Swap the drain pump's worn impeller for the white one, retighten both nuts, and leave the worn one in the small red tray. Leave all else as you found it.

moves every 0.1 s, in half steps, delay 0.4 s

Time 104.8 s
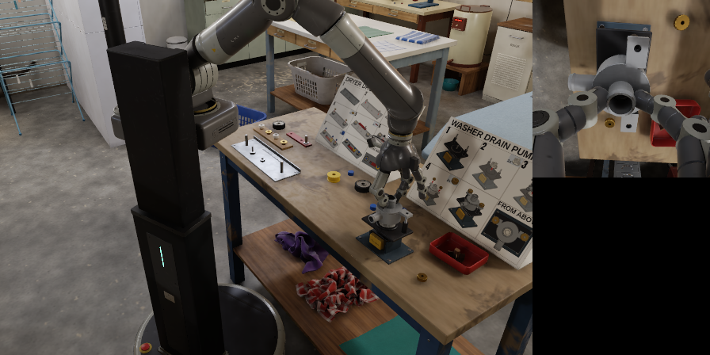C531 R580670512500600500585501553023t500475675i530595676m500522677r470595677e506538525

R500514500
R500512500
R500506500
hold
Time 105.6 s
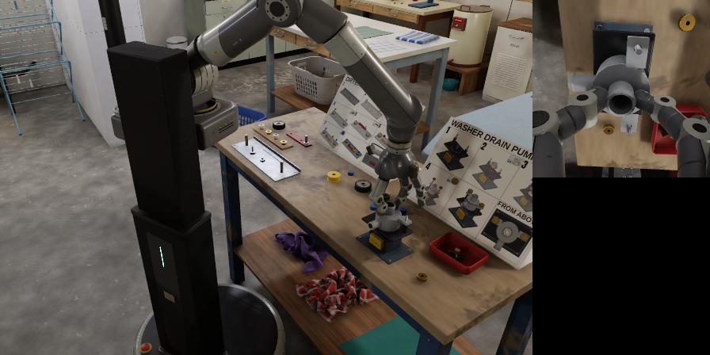C531 R580676512500600500585501553023t500475675i530595676m500522677r470595677e508541524

R500498500t500497500m500502500
R500484500t500497500m500503500
R500466502500502500500t500495500i500509496m500506500r500509496
R501452508500510500500t500495500i500517491m500506500r500517491e484476510
R506450517500522500500i500522486r500521487e488476516
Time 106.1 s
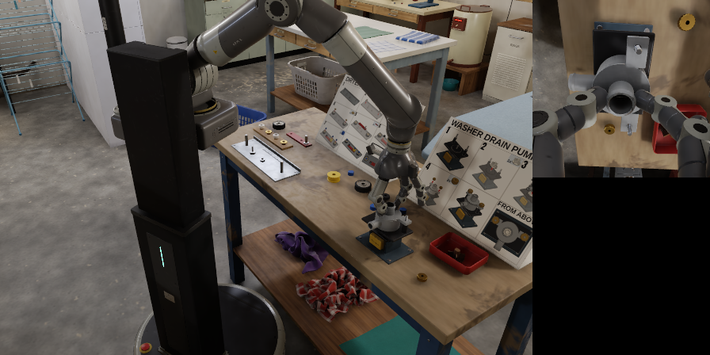C531 R580676512500600500585500552028t500473675i530595676m500524678r470595677e508540525

R518468541500540500500i500519487r500518487e508484531
R531496567500554502500i500513490r500512490e528498546
R538526586500560502500i500508494r500509493
R536550590500562500500i500503497
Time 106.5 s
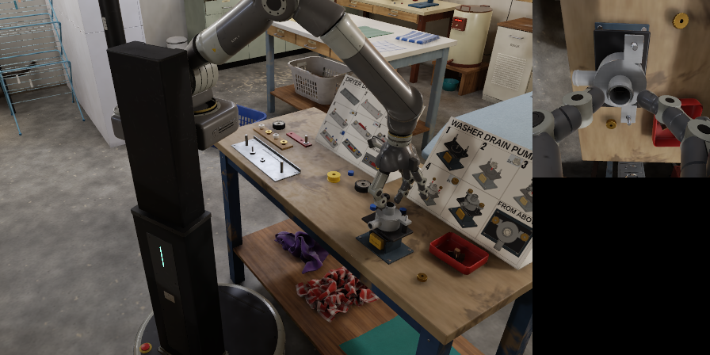C531 R580668514500600500588500547038t500468675i530606671m500530678r470606671e505535527

R532570577500556498500i500503497r500503498
R526580562500548498500
R518580543500536498500
R513572526498524498500
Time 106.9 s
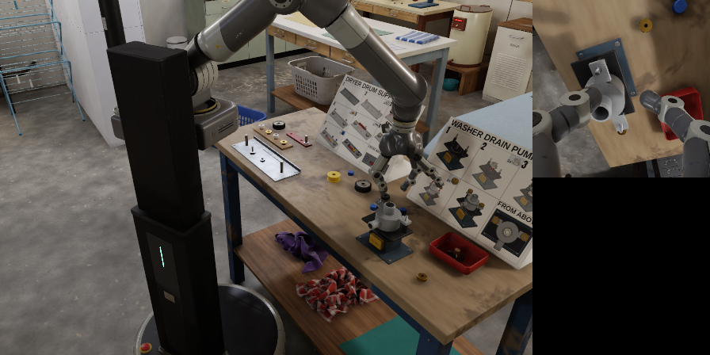C531 R587669529499600500600501508041t500467675i530622659m500531678r470623658e513538538

R505558511500516498500
R499542504500508498500
R498520500
R500506500500500498500
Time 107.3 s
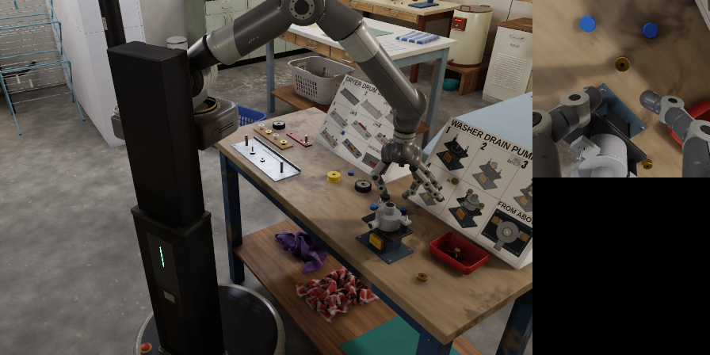C531 R592686541499600500597501474041t500467675i530624657m500531678r470624657e523548546

hold
R498500500500500500500
R498502500
R498516500500502500500
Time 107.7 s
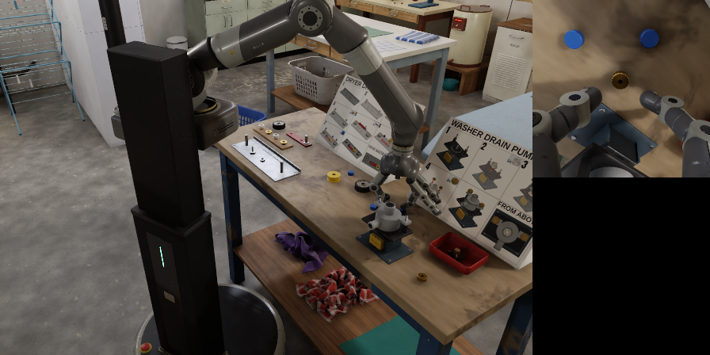C531 R592694542500600500595500469041t500467675i530624657m500531678r470624657e525552546

R498534500
R500544500
R500542500e513532492
R500532500
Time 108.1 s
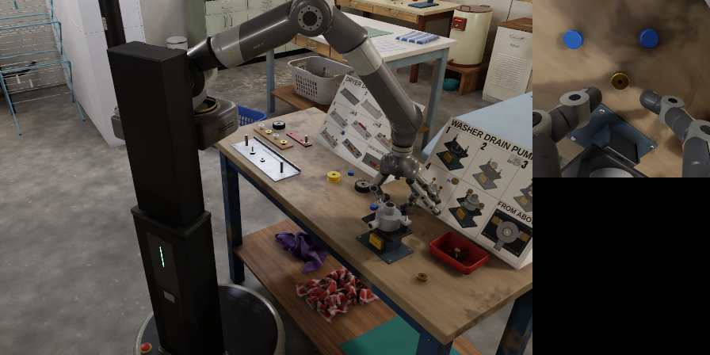C531 R592694542500600500595500468041t500467675i530624657m500531678r470624657e526553546

R500522500
R500512500
hold
hold
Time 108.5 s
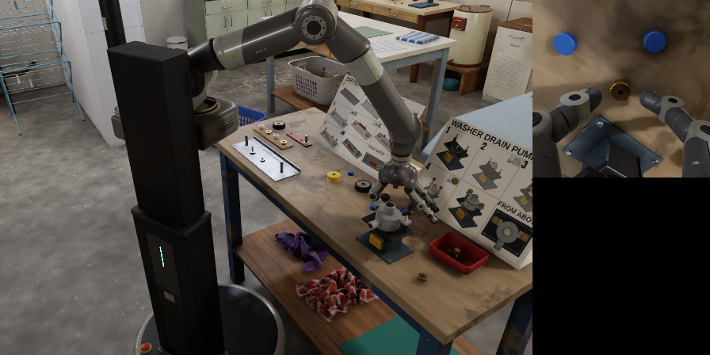C531 R592703542499600500595501468041t500467675i530624657m500531678r470624657e528559545

hold
Rt500508500m500492500
Rt500511500m500488500
R500498500500498500500t500511500m500489500
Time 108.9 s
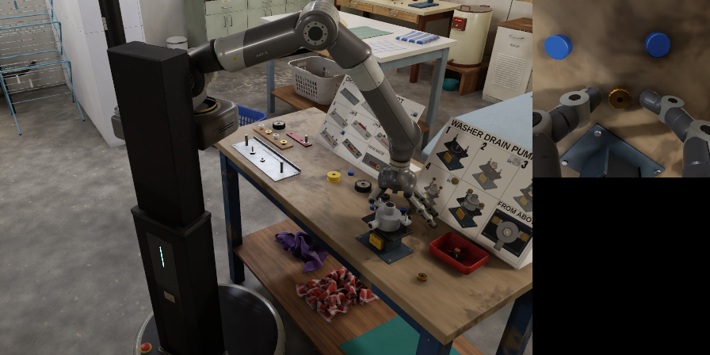C531 R592706542500600500595500468041t500467675i530624657m500531678r470624657e529560545

Rt500502500m500497499
R500500500500498500500t500507498i500495504m500489496r500497502
R500500502500498500500t500512495i500493506m500480491r500494505
R500500502500498500500t500516494i500492506m500476490r500492506
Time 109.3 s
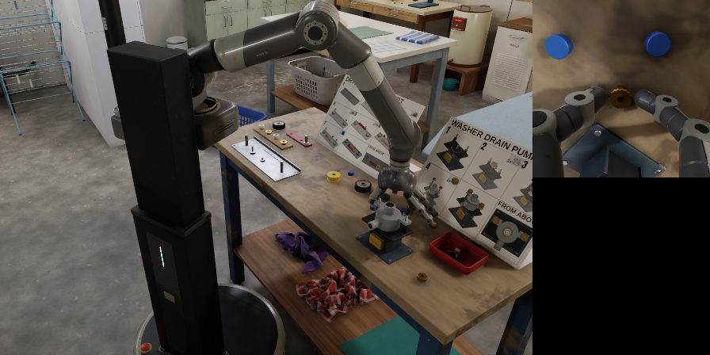C531 R592705542500600500595500468023t500475676i530624657m500521678r470624657e529560545

R500498500500498500500i500492506r500492506
R498490500500498500500t500516494i500492506r500492506
R500478500i500492505r500492505
R500464500i500492505r500492505
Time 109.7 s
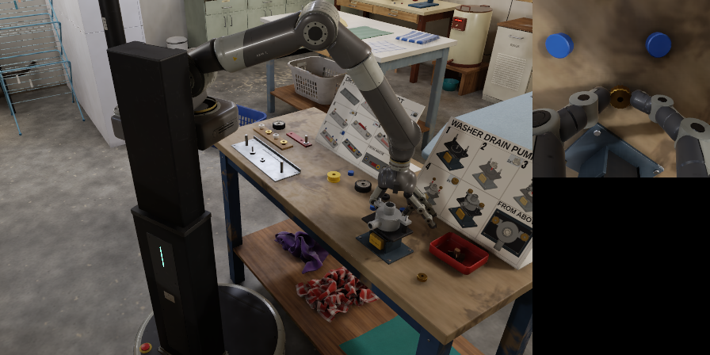C531 R592706542500600500595500470019t500477675i530618662m500519677r470619662e529560545

R500456500i500492505r500492505
R500458500i500492505r500492505
R500468500i500492505r500492505
R500484500i500492504r500492504
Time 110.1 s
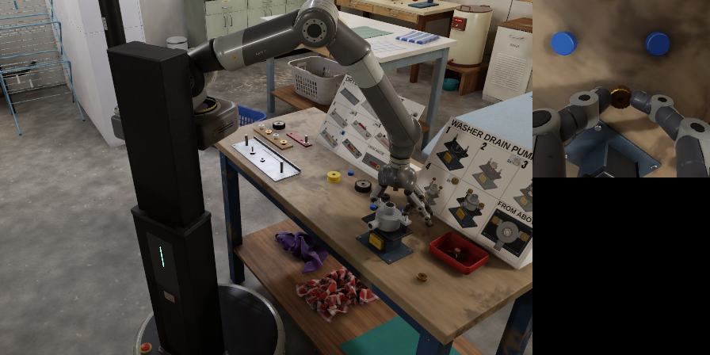C531 R592701542500600500596500471019t500477675i530608669m500519677r470609669e527557545

R500494500
hold
Ri500497501m500477491r500497501
R500498500500498500500
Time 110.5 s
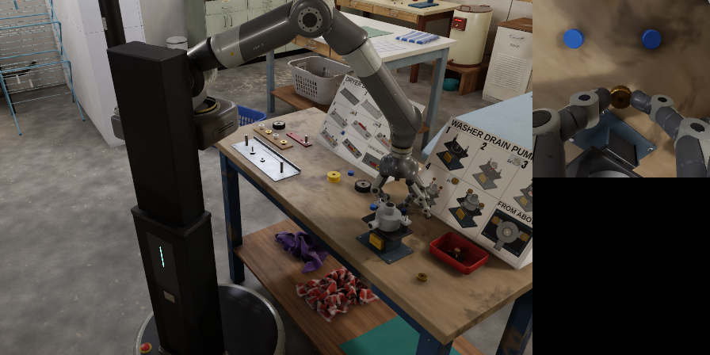C531 R592694542500600500596500471019t500477675i530599674m500519677r470600674e525552545

R498484498500488500500
R495466495500474500500
R488448488500458500500
R481432479500444500500
R474422472500432500500
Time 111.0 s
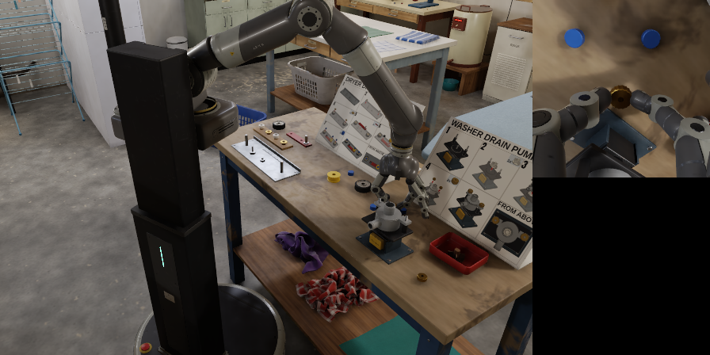C531 R592694542500600500596500472019t500477675i530594676m500519677r470595676e524551545

R468420467500424500500e443450458
R466426467500422500500e442456455
R467434465502424502500
R470448470502430502500
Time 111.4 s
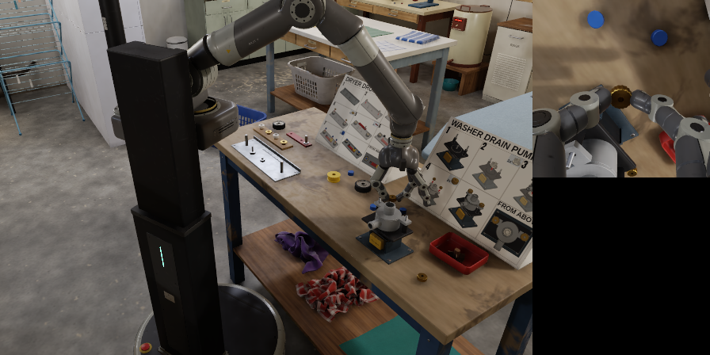C531 R589681539501600500600499508019t500477675i530594676m500519677r470595676e516541539

R476462472500438500500
R479476477500446500500
R482486481500452502500
R488500486500460502500
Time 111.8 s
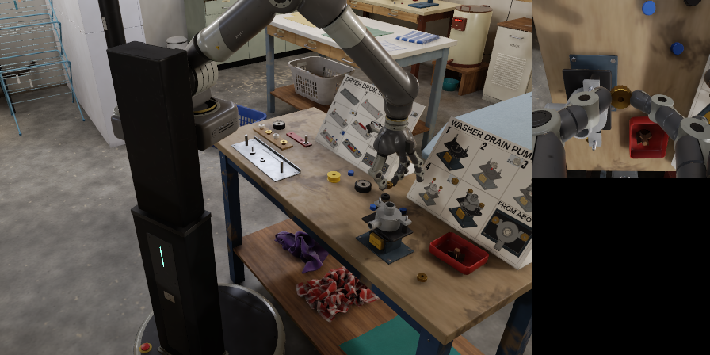C531 R582666531501600501578499562019t500477675i530594676m500519677r470595676e504532531

R491508491500468500500
R493516495502476500500
R496518497500484502500
R500512498500492500500
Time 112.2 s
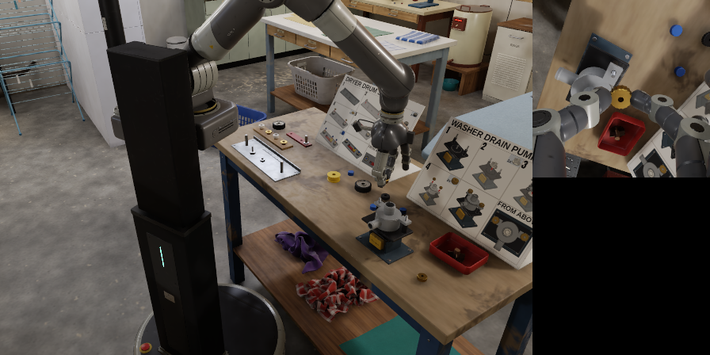C531 R577661526501600501547499588019t500477675i530594676m500519677r470595676e499531527

hold
R498500502500500500500
hold
hold
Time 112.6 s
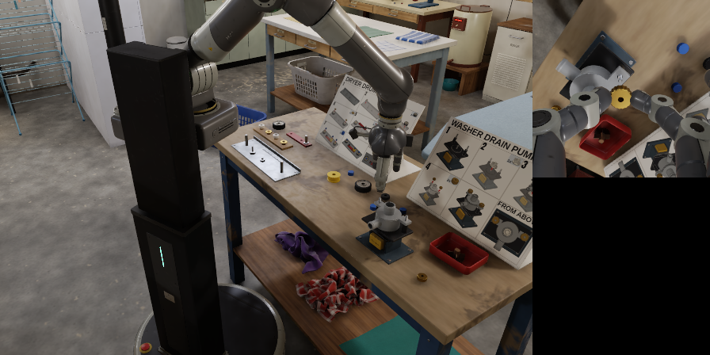C531 R576664525500600501532499595019t500477675i530594676m500519677r470595676e500532524

R500512500
R498524500502500498500
R500528500
R500526500
